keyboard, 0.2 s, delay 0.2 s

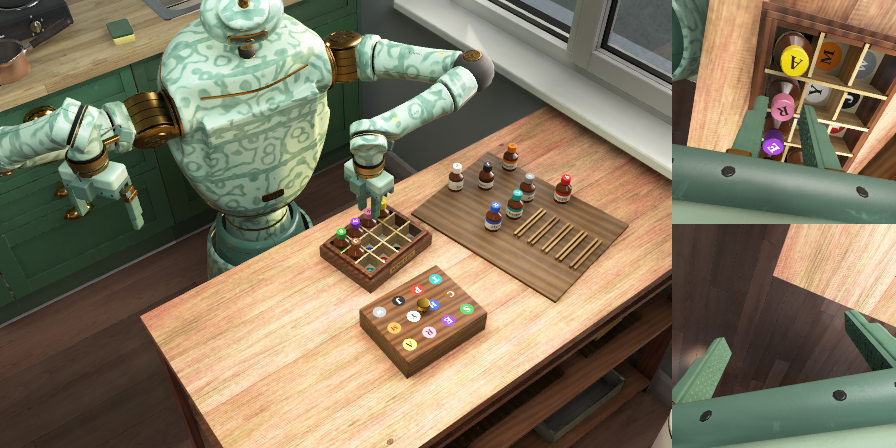R -457 908 946, 0 100 1, 94 0 -34, 110. L 30 1143 1185, 0 100 1, 70 1 -72, 31. Base. Camera 1237, -3 71 71, 100 4 0

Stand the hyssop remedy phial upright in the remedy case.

L> d32 r9 w1 z7
